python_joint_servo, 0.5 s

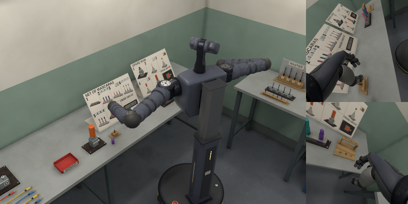R joints 84 97 -102 136 47 -51 54, 397 -362 175, 0 -1 -100, 100 0 0, 34, tips 15 23 124, 23 71 126, 6 71 125, -10 40 66, -21 39 60. L joints 91 121 -114 122 110 -44 -56, 277 440 137, 1 -1 -100, -76 65 -2, 33, tips 15 -23 124, 24 -71 126, 6 -71 125, -10 -40 66, -21 -39 59. Torso joints 727. Base. Camera -1287 996 1494, 72 -36 -59, -45 -89 0
right.servo_j([1.465, 1.687, -1.784, 2.367, 0.819, -0.899, 0.948])
right.gripper.move(0.034)
right.move_thumb(0.015, 0.023, 0.124)
right.move_index(0.023, 0.071, 0.126)
right.move_middle(0.006, 0.071, 0.125)
right.move_ring(-0.010, 0.040, 0.066)
right.move_little(-0.021, 0.039, 0.060)
left.servo_j([1.590, 2.120, -1.987, 2.124, 1.917, -0.775, -0.977])
left.gripper.move(0.033)
left.move_thumb(0.015, -0.023, 0.124)
left.move_index(0.024, -0.071, 0.126)
left.move_middle(0.006, -0.071, 0.125)
left.move_ring(-0.010, -0.040, 0.066)
left.move_little(-0.021, -0.039, 0.059)
torso.move(0.727)
base.move(0.000, 0.000, 0.000)

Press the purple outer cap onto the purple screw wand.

right.servo_j([1.466, 1.688, -1.782, 2.366, 0.822, -0.900, 0.945])
right.move_index(0.023, 0.072, 0.126)
left.servo_j([1.718, 2.151, -2.171, 1.754, 2.123, -0.898, -1.442])
torso.move(0.726)
